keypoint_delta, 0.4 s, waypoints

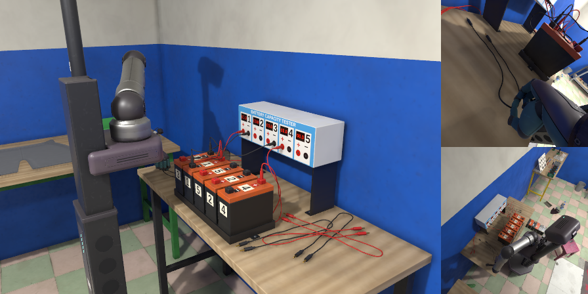R -292 661 1626, 5 100 5, 78 -1 -62, 0, tips 17 36 107, 20 48 108, 7 45 63, -10 43 56, -22 41 51. Base. Camera 1502, -1 32 95, 100 2 0

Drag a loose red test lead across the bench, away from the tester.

R484522500496499505503500499t502513493i503488491m500500500r500500500l500500500 B500500500
